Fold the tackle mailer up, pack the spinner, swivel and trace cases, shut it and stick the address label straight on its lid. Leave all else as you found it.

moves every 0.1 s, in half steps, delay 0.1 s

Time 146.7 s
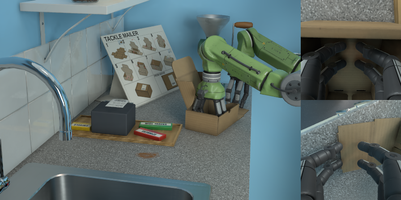C518 R585635646482594473449467421025t518478647i518520647m482520647r482475647e659599626 L553636595499600500416499554015t519515646i518484646m482484646r482515646e610590547

R488476484t500505499i500496499m500496499r500508498 Lt499500501
R485466479t500511497i500490497m500490497r500515496 Lr500500501
R481462471t500514496i500488496m500488496r500519495
R476462464t500511497i500494498m500494498r500515496
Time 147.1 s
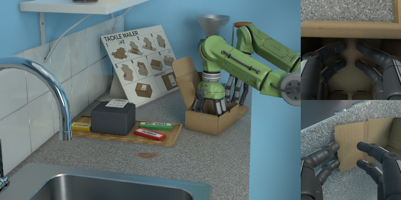C518 R584631644482595473449468421027t518474648i518517646m482517646r482471648e658597626 L553636595499600500416500554013t519515647i518485646m482485646r482515646e610590547

R475466460 Lm500497502
R478474463 Lt500503501i500497502r500503502
R500486497t500496501i500510503m500510503r500509499 Li500496502
R524500533r500512499 Lt500504501i500495502m500496503
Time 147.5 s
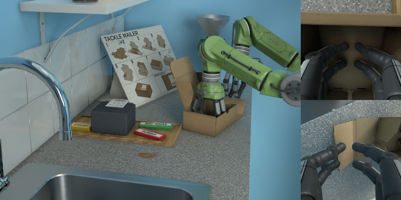C518 R581623639482595473448468421010t518484645i518510644m482510644r482471647e655594626 L553636595499600500416499554008t518513646i518489646m482486646r482514646e610591546

R533522554r500505500 Li500494502r500503502
R530538551r500500501 Li500493502r500504502
R519554531e513520502 Lt500504501i500492502m500495502
R507556513e510520496 Li500491502
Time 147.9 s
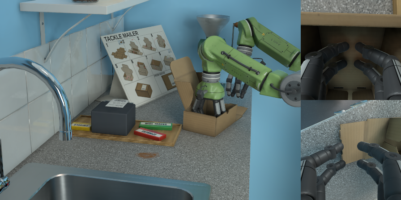C518 R586626647482594471449466421023t518480646i518519646m482519646r482482646e658594627 L553636595499600501416499554009t518514646i518489646m482486646r482514646e610591546

R500538500r500499500 Lt499504501i500491502
R499514499 Lm500494503r500505502
R497500500500500500500 Lt500504502i500491503
Lt500504502i500491503r500506502
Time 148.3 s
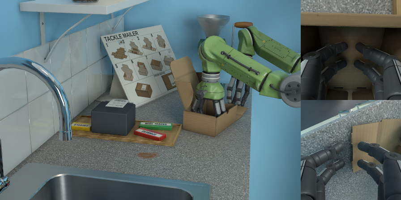C518 R587634648482594471449466421023t518480646i518520646m482519646r482480647e660597626 L553636595500600501416499554012t518515646i518486646m482485646r482514646e610591546

Lm500494503
Li500491503r500507502
Li500491503m500493503
R500500500 Lt500505502
R501500499 Li500490503r500507502
hold
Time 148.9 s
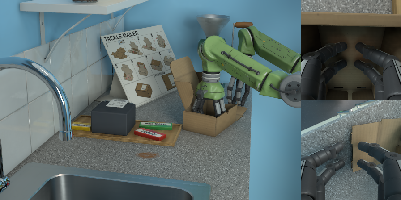C518 R587634648482594471449466421023t518480646i518520646m482519646r482480647e660597626 L553636595499600501416499554013t518515646i518486646m482486646r482515646e610591546

Lm500492503r500507502
hold
Lr500507502
R497502500 L503516494
R496504499 L499500493499500499500t501505502
R494506494 L493494487499502499500i500490503m500491503
R494504491500502500500 L488498481
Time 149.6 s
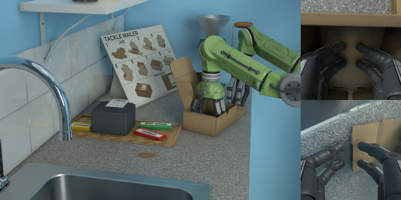C518 R587634648482594471449466421023t518480646i518520646m482519646r482480647e660597626 L553636595500600500416500554019t518517647i518482647m482484647r482518647e610591546

R497502489 L490510481t500498499i500497501m500497501r500497499
R499502490 L496524487t499497499i500501501m500499501r500495499
R499504490 L500532492t499496498i500503500m500501500
R493504490 Li500504500m500502500r500496499
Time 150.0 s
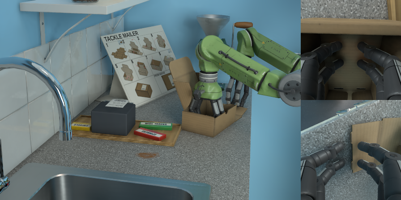C518 R586635647482594471448466421023t518480646i518520646m482519646r482480647e660598626 L551636593500600501417500555025t519518647i518477648m482479648r482519648e609590546

R486504486 Li500505500m500502500
R482502481 L496530493i500505500m500502500
R479494476 Li500506501m500503501
R478484474 Li500507500
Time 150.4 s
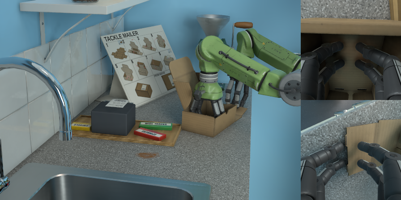C518 R585635644482594471449466421023t518480646i518520646m482519646r482480647e659599625 L551636593501600500416501555020t518515646i518479647m482481647r482516647e609590546

R475472469 Li500508500m500504500
R474464467 Li500509500m500504500
R472454463500500503500 Li500509500m500504500
R472448457500500506500t500502500 Li500510499m500505500
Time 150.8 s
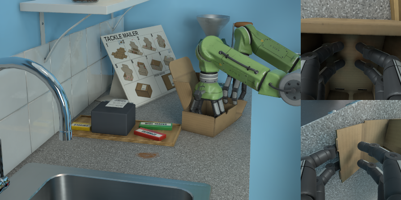C518 R581630638482594471449466421024t518479646i518520646m482519646r482480647e657597625 L551636593501600499416501555019t518515646i518480647m482482647r482515647e609590546

R471446450501500507500 Li500511499
R468452444503500509500 Li500511499m500505500
R463458439503500506500 Li500511499m500505500
R459468437r500502499 Li500508499m500504500
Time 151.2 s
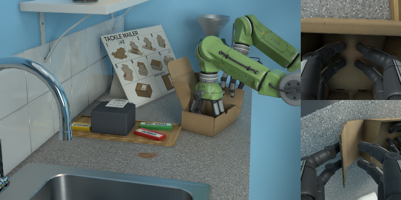C518 R576619628477593473450465421024t518480647i518520646m482519646r482479647e655595624 L551636593501600500416501555014t518515646i518485647m482484647r482515646e609590546

R456478440501500501500
R457488441500500503500
R464498446501500504500 Lt500501501i500503500r500501501
R471506453503500506500 Li500500501
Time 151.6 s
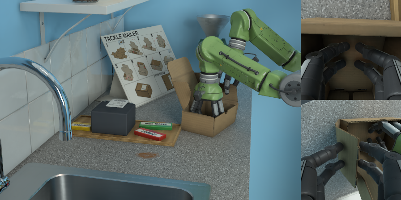C518 R568613616475593474451465420023t518481646i518520646m482520646r482480646e648594622 L551636593501600501417500555007t518514646i518491646m482484646r482514646e609591546

R481510466504500507500 Li500498500r500502501
R490508481 Li500496500
R501504507497500500500r500500501 Lt501503502i500495501r500503502
R515500536493500496500t501505500 Li500495501m500506501
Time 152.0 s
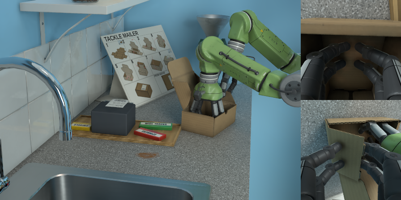C518 R565613610472593477452466419026t518477647i518520647m482520647r482480646e647596620 L551636593500600501417500555008t518514646i518490646m482483646r482514646e609591546

R529496564493500493500t501504500r500500501 Lt501504502i500495501r500504501
R543498581t501502500 Li500495501
R547492583t501496500i500505500m500505500r500496500 Li500495501
R547478574504500501500t500494500 Lt500505502
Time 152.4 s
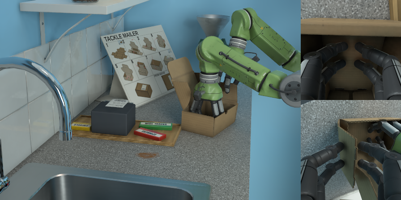C518 R572613622475593474451464420022t519482647i518520647m482520647r482480647e653593623 L551636593500600501417500555011t519514646i518486646m482483647r482515647e609591546

R543468567507500504500m500504500 Li500496501m500507500r500503501
R541474566
R534494561 Lt500505502
R528522551499500501500e527498499 Lr500502501
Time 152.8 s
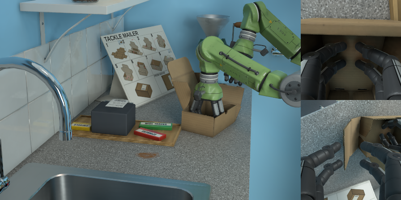C518 R581607634472593476452465419032t519476647i518525647m482524647r482476647e658590624 L551636593500600501417500555013t519514646i518485646m482484647r482516647e609591546

R515530533497500503500e521512499 Lt500505502e506504497
R504520516 Lt500506502
R496506504
Li500496502
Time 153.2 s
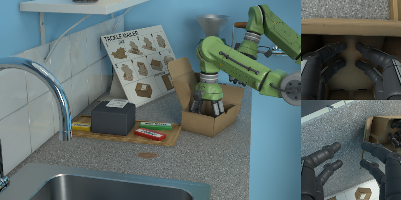C518 R586611642470592475453463420033t519476647i518525647m482524647r482476647e662590624 L551636593500600501417500555013t519514646i518485646m482484647r482516647e609590546

Lt499506502r500501501
hold
Lt499507502
R491502503
R490504501 Lm500507499
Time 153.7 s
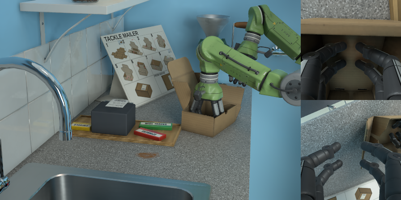C518 R586611642470592475453463420033t519476647i518525647m482524647r482476647e662590624 L551636593500600501417500555014t518515647i518485646m482484647r482516647e609590546

hold
R494502500
Lt500506502i500496502r500501501
R496504499 Lm500499500
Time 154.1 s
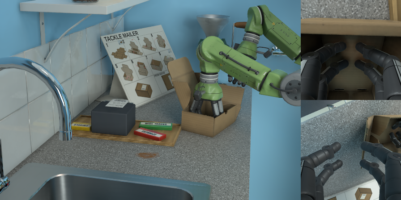C518 R585611642470592475453463420033t519476647i518525647m482524647r482476647e661591624 L551636593500600501417499555015t518515646i518484646m482490646r482515646e610590546

R496524499494500503500 Lm500495500
R494544497487500507500 Li500498502m500494501
R485544484484500510500
R472526466486498511500 Lr500503501
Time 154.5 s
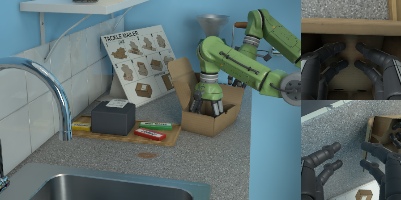C518 R585616642468590471454459421033t519476647i518525647m482524647r482476647e662594624 L551636593499600500417499555016t518515646i518483646m482488646r482515646e610590546

R464504451490498507500 Lt501506502m500497501
R460492444 Lm500496501
R458482443 Li500499503r500503502
R460482444 Lt501506502m500495501
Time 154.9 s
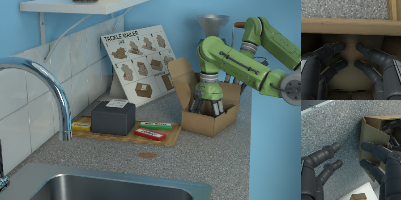C518 R578617632464586464457451424033t519476647i518525646m482524647r482476647e660600624 L551636593499600500417499555017t518516646i518483646m482487646r482514646e610590546

R471488461 Lr500504502
R485496484499500501500 Lm500496501
Li500499502
Lt500504502
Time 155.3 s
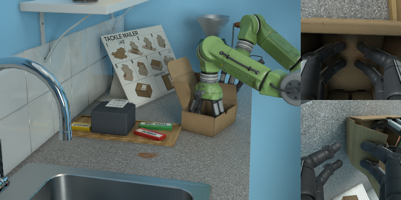C518 R574615625464586464457451424033t519476647i518524646m482524647r482476647e657600624 L551636593499600500416499555017t519517647i518484646m482484646r482515647e610590546

hold
R492502491501500499500 Li500500503
R479502470504500496500 Lt500503502m500497502r500504502
R470506454509500494500
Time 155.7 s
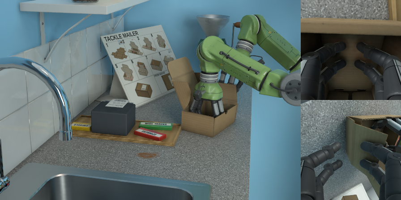C518 R574615625464586464457451424033t519476647i518524646m482524647r482476647e657600624 L551636593499600500416499555017t519517647i518484647m482484646r482515647e610590546

R468516453510502493500 Li500500502m500498501r500504501
R472526463513502490500i500502501 Lt500502501m500498501r500504501
R479536476519502488500
R486538486519502488500i500504502 Lt500502500
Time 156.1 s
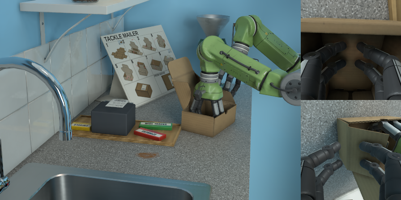C518 R569617617468590471454458422030t519476647i518522645m482524647r482476647e653599622 L551636593499600500416499555016t519517648i518484647m482484647r482516647e610590546

R492526494511502492500i500503502 Lt500501500
Lm500499501
Li500499501
Lt499500500
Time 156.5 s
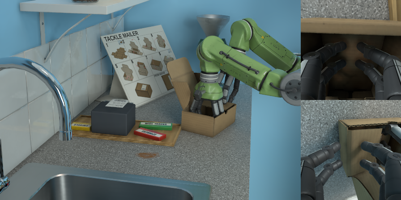C518 R568621615473594479451468419033t519476647i518525647m482524647r482476647e651599620 L551636593499600500416499555017t519517647i518484647m482484647r482516647e609590546

Ri500501500 Lt500499500
Lr500502501
Li500500501
hold
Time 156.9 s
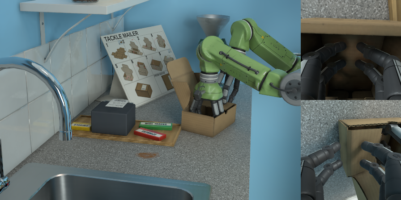C518 R568621615473594479451467419034t519476647i518526647m482524647r482476647e651599620 L551636593500600500416499555017t518517647i518484647m482484647r482516647e609590546

R494506500507502499500t500499500i500501500m500501500r500499500 Lt500499500
R486516497527508493500 Lm500500501
R477528494544512488500 Lr500502500
R475532494544510485500
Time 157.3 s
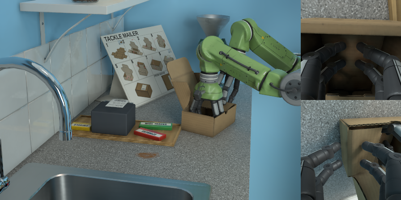C518 R567623615474596486449474418036t519475647i518527647m482525647r482475647e651598619 L551636593500600500417499555017t519517647i518484647m482484647r482516647e609590546

R480530497534504486500t500502499i500498499m500499499r500502499 Lt500498499m500501500
R487524501519500490500t500506498i500493498m500493498r500508498 Li500501501r500501500
R493520504507500493500t500507498i500490498m500491498r500510497 Lr500499500
R496516504500500494500
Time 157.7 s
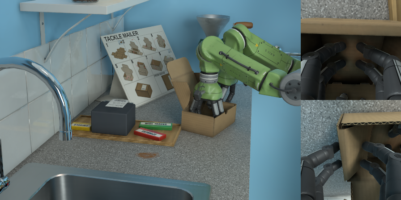C518 R564628615483598510445499417033t519477646i518526646m482524646r482477646e645596615 L551636593500600501417500555016t518516646i518484646m482484646r482517647e609590546

R497512503t500504499i500492498m500494499r500507498
R497510503497500497500t500504499i500493498r500507498 Lr500498500
R497508503i500493498m500495498r500507498 Lt500501500
R497506503t500506499i500491498m500492498r500510498 Lm500502501r500497501
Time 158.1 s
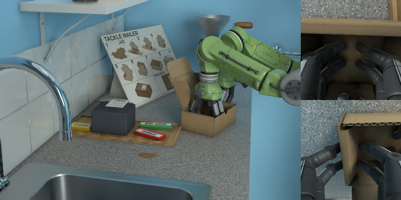C518 R564630616486598510444501417022t519482645i518520645m482517645r482482645e644596615 L551636593500600500416500555015t518515646i518484646m482484646r482517646e609590546

R497504503t500506499i500490498m500491498r500510498
R497502503t500507498i500490497m500490497r500511497
R499500504t500507498i500489497m500489496r500512497 Lr500497500
Rt500507497i500487495m500487495r500512496 Li500502501r500496500
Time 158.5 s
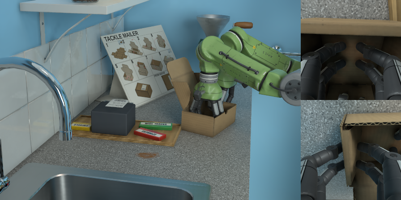C518 R565630616486598510444501417016t519485645i518518645m482515645r482485644e644596616 L551636593500600501416499555016t518516646i518484647m482484647r482517647e609590546

R499500504t500508497i500485494m500485494r500513495
R500500506i500484493m500484493r500514494 Lm500503500
Rt500509497i500482493m500482493r500515494
Rt500509496i500481492m500481491r500516493 Lr500496499
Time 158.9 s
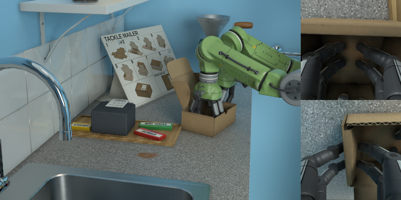C518 R565630617486599510445500417015t519486645i518518645m482516645r482486644e645596616 L551636593500600501416500555016t518516646i518484647m482483647r482516647e609590546

Rt500510496i500480492m500480491r500517493 Lm500504500
Rt500510495i500478491m500478490r500518492
Rt500511495i500477490m500477489r500519492 Li500502501
Rt500512494i500476489m500476488r500520491 Lm500503500
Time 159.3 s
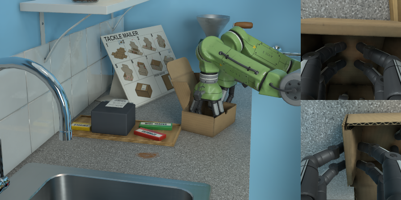C518 R565630617486599510445500417015t519487645i518518645m482515645r482487644e645596616 L551636593500600501416500555015t519516646i518485646m482485647r482513646e609590546

Ri500475488m500475487r500520490 Lr500501500
Lt500499500r500502500
Ri500479490m500478489 Lt500499500r500503500
R497502500i500487494m500483492r500517492 Lt500499501
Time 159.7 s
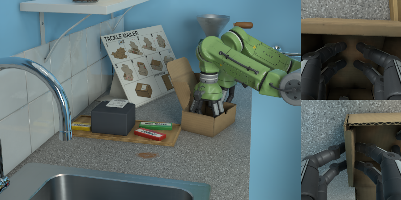C518 R565631617486599510444501417004t519490643i518510642m482510642r482490643e645596616 L551636593500600500416500555015t519516646i518485646m482485646r482513646e609590546

hold
Lt500499501
Rm500482491
Li500501501
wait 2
Li500502501
hold
Rt500506497i500492497m500489495r500511496
R497498500t500501499i500499499m500498499r500502499
R497496500t500499500i500501500m500501500r500499500
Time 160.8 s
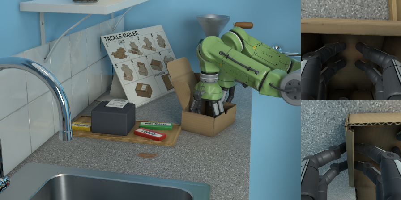C518 R565631617486598510444500417004t519490643i518510643m482510643r482490643e645596616 L551636593500600500417500555015t519515647i518484647m482484647r482516646e609590546

Rt500498500i500501500m500501500r500499500
Rt500498500i500501500m500501500r500498500
Rt500498500i500502500m500502500r500498500
Rt500491501i500509501m500509501r500490501
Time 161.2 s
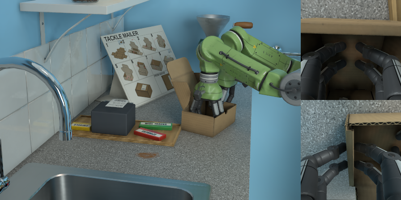C518 R565630617486599510444500417009t519487643i518513643m482513643r482487644e645596616 L551636593500600500417500555015t519515647i518484647m482484647r482516646e609590546

Rt500488502i500513502m500513502r500487502
Rt500488503i500512503m500513503r500487502 Lt499501500
Rt500492502i500509502
Rm500505501r500495501
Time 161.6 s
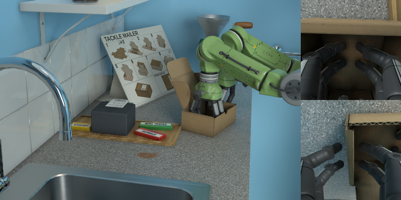C518 R565630617486599510444500417031t519476645i518523645m482523645r482477645e645596616 L551636593500600500417499555015t518515647i518484647m482485647r482516646e609590546

Ri500503501
hold
R494502500t500499500
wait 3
Lt500500501
R496492499497500500500 Lm500502501
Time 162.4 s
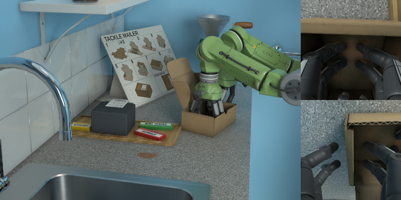C518 R565630617486599510444500417041t519472646i518529647m482528646r482472646e645596616 L551636593500600500416500555015t518516646i518485646m482485646r482516646e609590546

R496472499492500500500
R497458500487500498500t500501500i500498500m500499500r500501500
R499456499484500498500t500506499i500490498m500491498r500510498
R497462497482498498500t500501500i500498500m500499500r500502500 Li500501501
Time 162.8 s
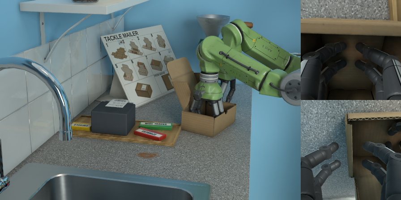C518 R565624617486599504444495417040t519472646i518528647m482528646r482472646e644593617 L551636593500600500417500555014t518515647i518485647m482485647r482516646e609590546

R497468497482498498500t500508498i500488497m500489497r500511497 Lt501500500m500502500
R496476499484500498500t500502501i500499501m500500501r500501501
R494488497490500498500t500503501i500496501m500497501r500503501e500482506 Lm500501500e504514496
R493498498493500498500t500502501i500498501m500499502r500501502e500488506
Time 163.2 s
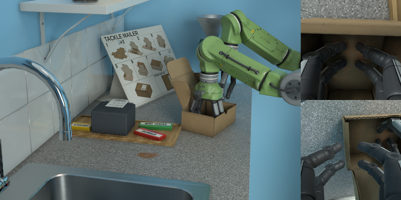C518 R565617616486599492445486418026t519478646i518520646m482521645r482480645e642589619 L551636593500600500417500555014t519515647i518485647m482485647r482516646e609590546

R494502500492498500500t500504500i500496500m500497501r500503501e504492504 Lt500501500e504516496
R496502499t500505500i500495500m500496500r500505500
R494500500494500500500t500505500i500495500m500495500r500505500
R494502497494500500500t500505500i500496500m500495500r500505500 Lm500501501
